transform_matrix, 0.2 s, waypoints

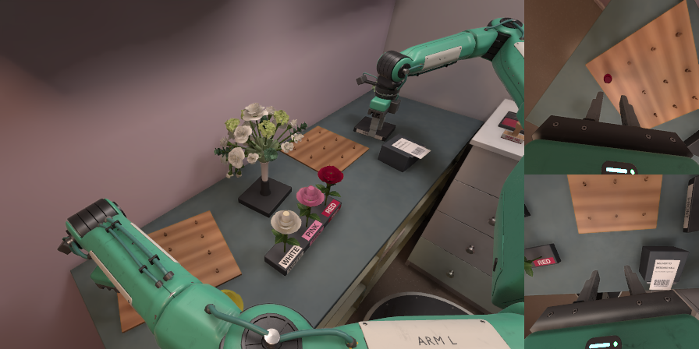R 483 -302 196, 1 0 -100, -10 -100 0, 47. L 764 465 112, 0 -1 -100, 35 -94 1, 31. Base. Camera 349 553 687, 44 -62 -65, -83 -56 -3
right matrix: 0.995 -0.096 0.006 0.483 -0.096 -0.995 0.001 -0.302 0.006 -0.002 -1.000 0.196; gripper: 0.047
left matrix: 0.937 0.350 -0.003 0.764 0.350 -0.937 -0.015 0.465 -0.008 0.013 -1.000 0.112; gripper: 0.031
base: 0.000 0.000 0.000

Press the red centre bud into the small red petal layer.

right matrix: 0.995 -0.096 0.006 0.483 -0.096 -0.995 0.002 -0.302 0.005 -0.002 -1.000 0.196
left matrix: 0.930 0.367 0.000 0.776 0.367 -0.930 -0.003 0.481 -0.001 0.003 -1.000 0.087
